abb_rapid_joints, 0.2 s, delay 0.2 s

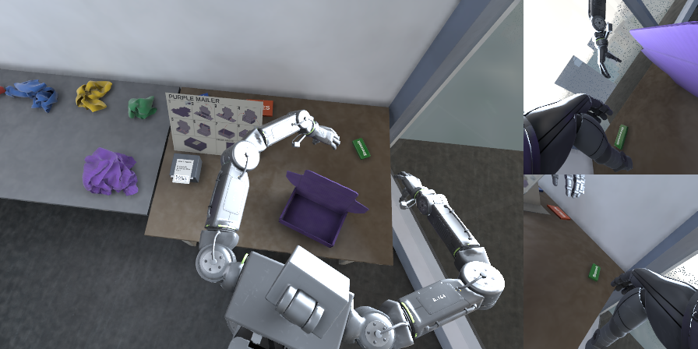R joints 95 53 -125 83 99 -17 2, 607 -284 208, 6 9 -99, 90 42 9, 81, tips 12 -11 103, 18 89 104, 3 89 105, -11 90 102, -24 88 86. L joints 92 17 -123 51 -15 43 89, 654 47 254, 18 -14 -97, -8 98 -16, 69, tips 12 1 105, 18 -80 106, 3 -80 105, -11 -80 102, -23 -81 89. Torso joints 840. Base. Camera 54 67 1374, 32 14 -94, 38 -93 -1
T_ROB_R: MoveAbsJ [94.7,53.0,-124.8,83.4,98.9,-17.4,2.1], vmax, fine, tool0;
T_ROB_R: g_MoveTo 80.6;
T_ROB_R: Set_thumb [12.3,-10.8,103.1];
T_ROB_R: Set_index [17.8,88.7,104.0];
T_ROB_R: Set_middle [3.4,89.1,105.1];
T_ROB_R: Set_ring [-10.8,89.7,102.4];
T_ROB_R: Set_little [-23.7,88.0,85.6];
T_ROB_L: MoveAbsJ [92.4,16.8,-123.2,50.7,-15.3,42.9,89.1], vmax, fine, tool0;
T_ROB_L: g_MoveTo 68.8;
T_ROB_L: Set_thumb [12.2,1.3,104.7];
T_ROB_L: Set_index [17.8,-80.0,105.7];
T_ROB_L: Set_middle [3.1,-80.3,105.4];
T_ROB_L: Set_ring [-10.6,-80.2,102.5];
T_ROB_L: Set_little [-23.4,-81.2,89.3];
Set_torso [839.8];
Set_base [0.0,0.0,0.0];

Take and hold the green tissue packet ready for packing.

T_ROB_R: MoveAbsJ [95.1,53.2,-125.1,83.8,98.5,-17.3,2.6], vmax, fine, tool0;
T_ROB_R: g_MoveTo 80.4;
T_ROB_R: Set_thumb [12.3,-10.9,103.3];
T_ROB_R: Set_middle [3.3,89.0,105.5];
T_ROB_R: Set_ring [-10.8,89.6,102.5];
T_ROB_R: Set_little [-23.1,88.3,85.2];
T_ROB_L: MoveAbsJ [92.7,17.2,-123.3,51.5,-15.4,42.6,89.2], vmax, fine, tool0;
T_ROB_L: Set_thumb [12.3,1.0,104.8];
T_ROB_L: Set_index [17.8,-79.3,105.7];
T_ROB_L: Set_middle [3.2,-79.8,105.4];
T_ROB_L: Set_ring [-10.6,-79.7,102.4];
T_ROB_L: Set_little [-23.2,-80.7,89.7];
Set_base [82.8,9.2,-0.5];
